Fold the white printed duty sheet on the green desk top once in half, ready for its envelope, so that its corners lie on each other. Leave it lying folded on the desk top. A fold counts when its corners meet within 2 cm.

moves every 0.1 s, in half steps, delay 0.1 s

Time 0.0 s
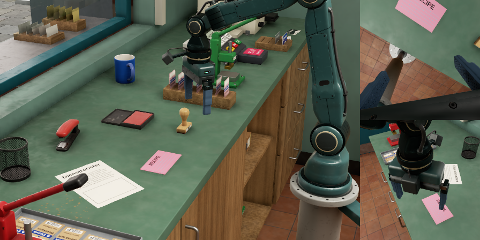C524 R513660634500600500460500592110

hold
R486504494500498500500
R465508485500494500500
R439516474500490500500
R421520466500488500500
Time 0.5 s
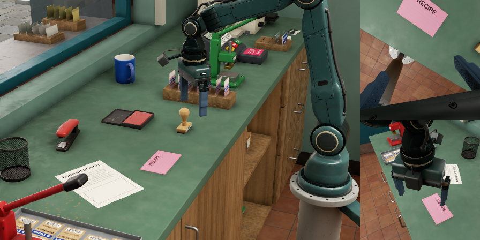C524 R509661632500600500457500590110

R410524459500486500500
R406524458500484500500
R406524458500484500500
R406522460499486501500
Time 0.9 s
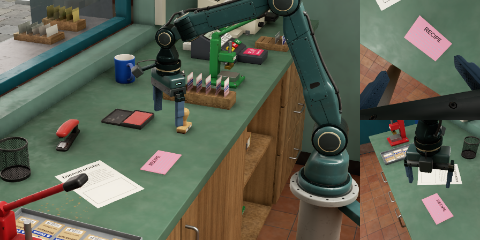C524 R489666623501600500447500585110

R407522459499486501500
R407524459499486501500
R407524459500484500500
R407524459501484501500
